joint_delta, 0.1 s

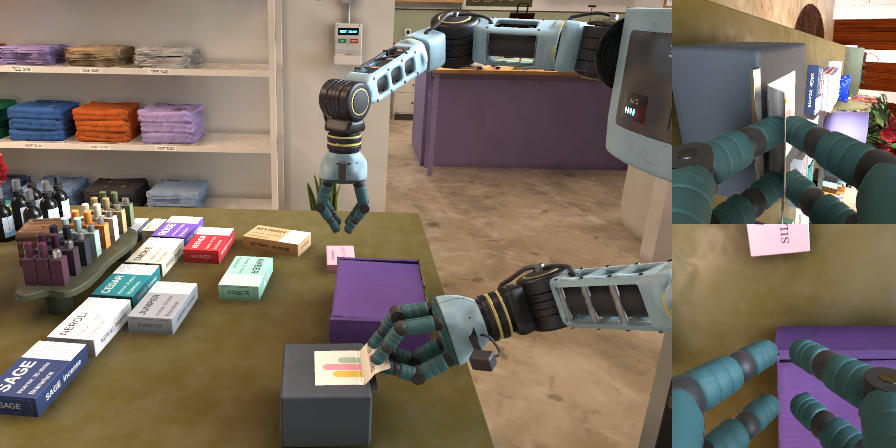R joints 95 39 -112 82 97 -72 -129, 539 -218 137, 0 0 -100, -99 17 0, 6, tips 18 -11 131, 19 11 131, -19 11 131, -19 -11 131. L joints 58 47 -107 111 -27 -65 -69, 537 154 96, 94 -7 -34, 34 -3 94, 0, tips 19 5 130, 19 -5 130, -19 -5 129, -19 5 130. Torso joints 837. Base. Camera 678 801 512, -12 -93 -35, -99 12 2

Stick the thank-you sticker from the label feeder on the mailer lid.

R501502500504499500502499t500500500i500500500m500499500r500500500 L528519515537538500466500t500477487i500532477m500528479r500468476 B500500500
